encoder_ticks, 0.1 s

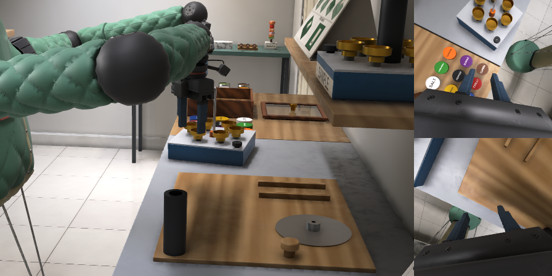R joints 106 31 -93 120 -76 87 -135, 599 12 166, 0 1 -100, 68 -73 0, 64. L joints 123 95 -107 110 117 -91 -56, 571 599 198, 12 -47 -88, -97 -25 1, 37. Torso joints 530. Base. Camera 712 -1442 547, -5 96 -27, 100 6 3
3249,2404,991,3409,1179,3042,512,64,3451,3127,832,3295,3384,1015,1410,37,530,0,0,2048

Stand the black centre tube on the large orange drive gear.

3257,2471,987,3438,1182,3057,491,64,3451,3127,832,3295,3384,1015,1410,37,530,0,0,2048
